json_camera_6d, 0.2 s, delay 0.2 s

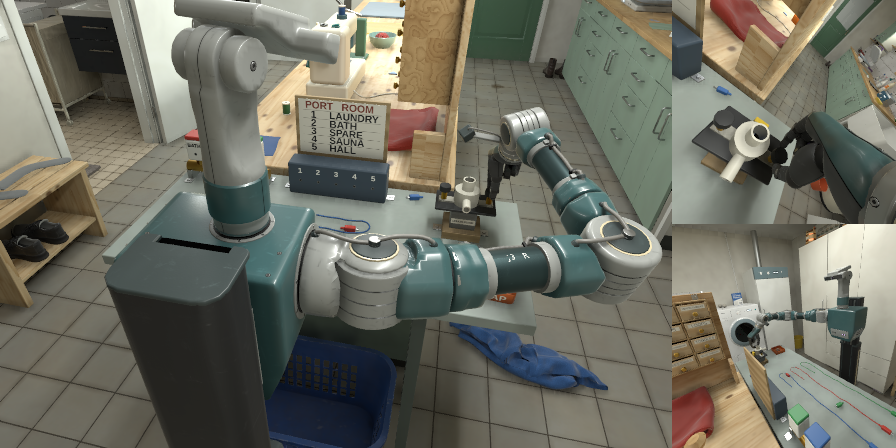R 360 -81 1066, 0 81 58, 20 -57 80, 14, tips 13 26 125, 16 67 125, 6 43 69, -10 40 61, -21 39 55. Base. Camera 1558, 0 -82 -58
{"arm": {"position": [0.360, -0.081, 1.066], "rotation": [-0.979, -0.120, 0.163, 0.203, -0.569, 0.797], "gripper": 0.014, "thumb": [0.013, 0.026, 0.125], "index": [0.016, 0.067, 0.125], "middle": [0.006, 0.043, 0.069], "ring": [-0.010, 0.040, 0.061], "little": [-0.021, 0.039, 0.055]}, "base": [0.000, 0.000, 0.000]}

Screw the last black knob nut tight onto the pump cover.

{"arm": {"position": [0.360, -0.083, 1.066], "rotation": [-0.840, 0.316, -0.440, -0.542, -0.498, 0.677], "gripper": 0.009, "thumb": [0.015, 0.032, 0.124], "index": [0.015, 0.064, 0.125], "middle": [0.006, 0.043, 0.075], "ring": [-0.010, 0.040, 0.066], "little": [-0.021, 0.039, 0.060]}, "base": [0.000, 0.000, 0.000]}
